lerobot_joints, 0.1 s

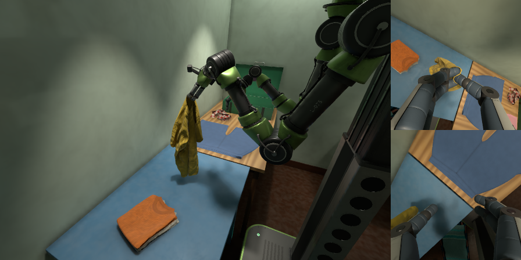R joints 18 -2 128 38 -94 128, 478 -270 354, 17 0 -98, -70 -71 -12, 69, tips 0 -43 145, 12 43 147, -12 43 147. L joints -5 14 129 36 -86 122, 594 102 509, 59 -9 -80, 27 -91 30, 0, tips 0 4 143, 12 -1 145, -12 -2 146. Torso joints 809. Base. Camera 246 808 742, 37 -81 -46, -90 -43 2
{"right_j1.pos": 17.8, "right_j2.pos": -2.1, "right_j3.pos": 128.2, "right_j4.pos": 37.6, "right_j5.pos": -93.5, "right_j6.pos": 128.3, "right_grip.pos": 55, "right_thumb_x.pos": 0.0, "right_thumb_y.pos": -43.5, "right_thumb_z.pos": 145.2, "right_index_x.pos": 11.5, "right_index_y.pos": 42.6, "right_index_z.pos": 146.6, "right_middle_x.pos": -11.5, "right_middle_y.pos": 42.6, "right_middle_z.pos": 146.6, "left_j1.pos": -5.4, "left_j2.pos": 13.9, "left_j3.pos": 129.3, "left_j4.pos": 36.5, "left_j5.pos": -85.7, "left_j6.pos": 122.4, "left_grip.pos": 0, "left_thumb_x.pos": 0.0, "left_thumb_y.pos": 4.4, "left_thumb_z.pos": 142.8, "left_index_x.pos": 11.5, "left_index_y.pos": -1.2, "left_index_z.pos": 145.3, "left_middle_x.pos": -11.5, "left_middle_y.pos": -2.0, "left_middle_z.pos": 145.8, "t1.pos": 808.8, "forward.pos": 0.0, "left.pos": 0.0, "turn_left.pos": 0.0}

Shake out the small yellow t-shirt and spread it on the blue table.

{"right_j1.pos": 17.8, "right_j2.pos": -2.1, "right_j3.pos": 128.2, "right_j4.pos": 37.6, "right_j5.pos": -93.6, "right_j6.pos": 128.3, "right_grip.pos": 55, "right_thumb_x.pos": 0.0, "right_thumb_y.pos": -43.8, "right_thumb_z.pos": 145.2, "right_index_x.pos": 11.5, "right_index_y.pos": 42.9, "right_index_z.pos": 146.6, "right_middle_x.pos": -11.5, "right_middle_y.pos": 42.9, "right_middle_z.pos": 146.6, "left_j1.pos": -6.4, "left_j2.pos": 18.2, "left_j3.pos": 127.1, "left_j4.pos": 35.2, "left_j5.pos": -95.6, "left_j6.pos": 118.9, "left_grip.pos": 0, "left_thumb_x.pos": 0.0, "left_thumb_y.pos": -18.5, "left_thumb_z.pos": 128.6, "left_index_x.pos": 11.5, "left_index_y.pos": 17.4, "left_index_z.pos": 134.9, "left_middle_x.pos": -11.5, "left_middle_y.pos": 17.4, "left_middle_z.pos": 134.8, "t1.pos": 808.8, "forward.pos": 0.2, "left.pos": 0.1, "turn_left.pos": 0.0}
